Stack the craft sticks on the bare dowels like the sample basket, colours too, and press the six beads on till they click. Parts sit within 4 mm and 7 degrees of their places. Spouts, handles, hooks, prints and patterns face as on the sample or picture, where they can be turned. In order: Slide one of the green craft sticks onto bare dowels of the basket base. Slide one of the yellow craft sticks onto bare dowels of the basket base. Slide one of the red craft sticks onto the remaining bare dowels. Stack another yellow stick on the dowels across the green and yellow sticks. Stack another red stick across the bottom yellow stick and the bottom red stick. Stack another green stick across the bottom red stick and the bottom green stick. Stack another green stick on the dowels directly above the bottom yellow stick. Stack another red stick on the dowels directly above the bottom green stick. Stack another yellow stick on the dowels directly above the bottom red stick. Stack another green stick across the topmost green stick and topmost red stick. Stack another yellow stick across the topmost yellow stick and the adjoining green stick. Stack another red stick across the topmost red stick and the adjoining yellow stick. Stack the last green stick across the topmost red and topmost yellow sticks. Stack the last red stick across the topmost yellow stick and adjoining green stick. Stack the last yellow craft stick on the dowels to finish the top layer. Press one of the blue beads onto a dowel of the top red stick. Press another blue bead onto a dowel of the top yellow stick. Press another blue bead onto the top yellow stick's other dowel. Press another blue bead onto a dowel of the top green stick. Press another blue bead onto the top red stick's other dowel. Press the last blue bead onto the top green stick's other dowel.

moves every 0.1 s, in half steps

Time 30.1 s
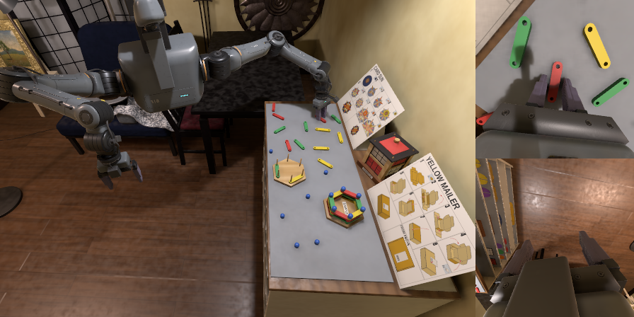C548 R385685388500600500404500472094e320600421 L608748546512598483417500444032e534646575

hold
hold
L500500500500500500468
hold
hold
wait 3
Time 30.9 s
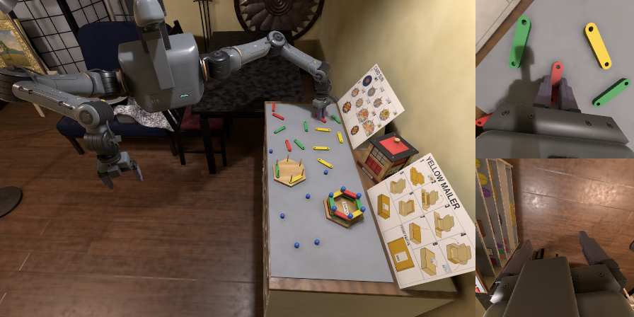C548 R385685388500600500404500472094e320600421 L608748546512598483418500443018e534646575

hold
hold
L500492500
L500478500
L496456493500496500500
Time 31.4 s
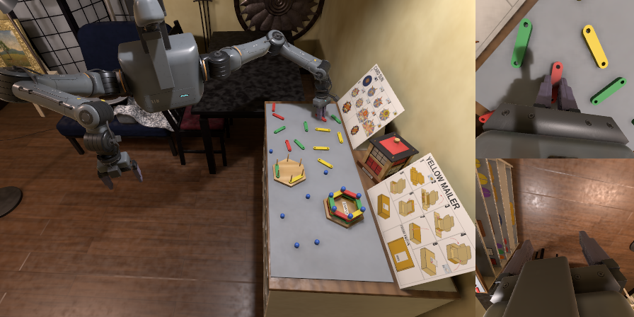C548 R385685388500600500404500472094e320600421 L608746546512598483418500443017e534645576

L487432478500492500500
L474434456500488500500e479488526
L460456430500486502500
L448478411500488502500
L446486406500488500500
